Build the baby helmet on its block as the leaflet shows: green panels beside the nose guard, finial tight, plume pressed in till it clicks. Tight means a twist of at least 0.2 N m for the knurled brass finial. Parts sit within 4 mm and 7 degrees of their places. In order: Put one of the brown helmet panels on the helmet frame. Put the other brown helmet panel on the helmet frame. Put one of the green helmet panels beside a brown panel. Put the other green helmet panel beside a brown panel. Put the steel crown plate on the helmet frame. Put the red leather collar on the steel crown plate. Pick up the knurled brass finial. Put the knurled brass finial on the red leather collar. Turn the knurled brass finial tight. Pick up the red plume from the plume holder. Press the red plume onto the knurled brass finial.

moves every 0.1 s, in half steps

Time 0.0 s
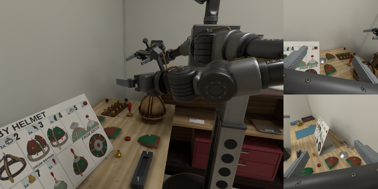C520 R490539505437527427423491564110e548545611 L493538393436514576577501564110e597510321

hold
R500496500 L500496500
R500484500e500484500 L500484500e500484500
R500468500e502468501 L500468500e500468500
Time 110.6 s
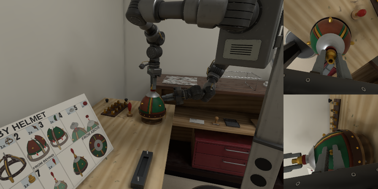C520 R536600512404526514528594517011e634560550 L520579500500600500479500598025e498476454

L500504500500608500500
L500504500500610500500e513472512
L500504500500610500500
L500504500500608500500e503492503
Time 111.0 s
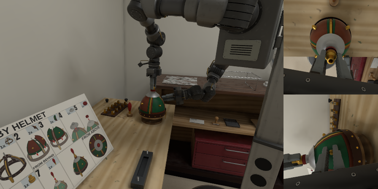C520 R536600512404526514528595517011e634561550 L520579500500600500553500585025e500471456

L500504500499610502500
L500504500499608502500e501502502
L500504500500610500500e501504502
L500504500500610500500e498510499
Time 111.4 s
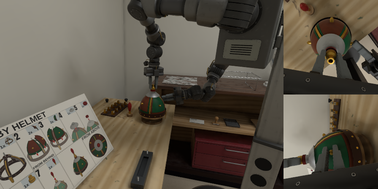C520 R536600512404526514528594517011e634560550 L520579500500600500597500524025e501471456

L500504500500610500500
R500500500 L502504501499608502500e505500506
L502504501499610502500e501504502
L502504501500608500500e500504500
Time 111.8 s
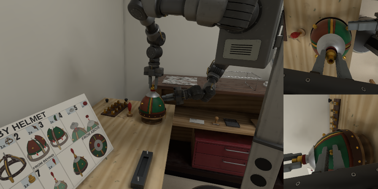C520 R536600512404526514528594517011e634560550 L520579500500600500590500457025e501470456

L500504500500608500500e497506497
L500504500500608500500e501506502
L500504500500610500500e498508499
L502504501499608502500
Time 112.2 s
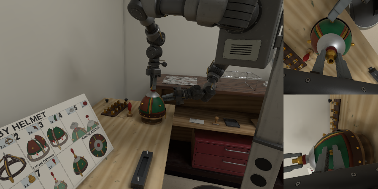C520 R536600512404526514528594517011e634560550 L520580500500600501526501403025e500471456

L502504501499608502500
L500504500498602501500
L500502500498566499500
L500502500498526499500
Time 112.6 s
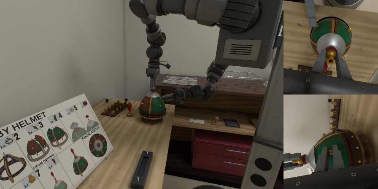C520 R536600512404526514528595517011e634560550 L520580500500600500462500408025e502468458

hold
L500502500500500500500
hold
hold
L500500500500498500511
